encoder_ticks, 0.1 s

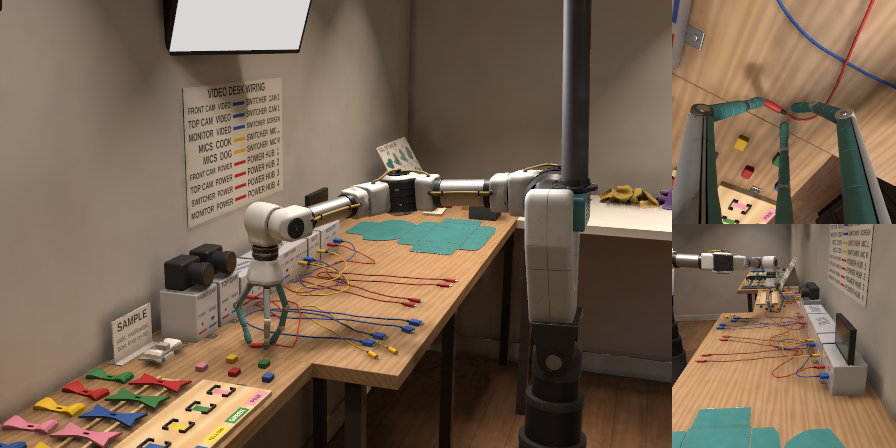R joints 89 9 -93 76 86 -85 -113, 657 57 20, 2 0 -100, -100 0 -2, 40, tips 0 -40 199, 17 10 199, -17 10 199. Torso joints 340. Base. Camera -145 1704 717, 35 -91 -22, -93 -36 0
3059,2149,988,2911,3025,1082,763,40,0,-40,199,17,10,199,-17,10,199,340,0,0,2048

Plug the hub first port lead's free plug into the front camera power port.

3055,2146,987,2904,3022,1086,760,40,0,-40,199,17,9,199,-17,10,199,340,0,0,2048
